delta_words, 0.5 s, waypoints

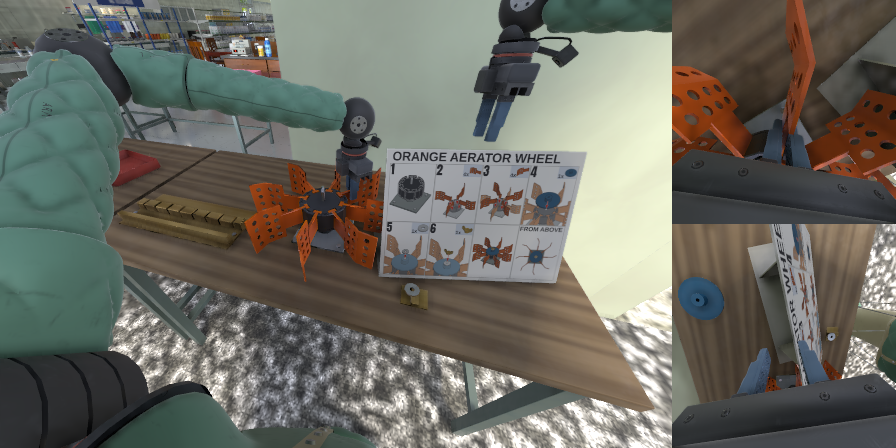R 324 177 495, 0 99 -15, -3 -15 -99, 40. L 45 372 549, 0 100 0, 48 0 -88, 7. Base. Camera 475, 0 67 75, 100 0 0

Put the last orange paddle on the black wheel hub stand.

R right 1 tipaway 0 L down 7 near 1 ccw 1 open 29 B500500500
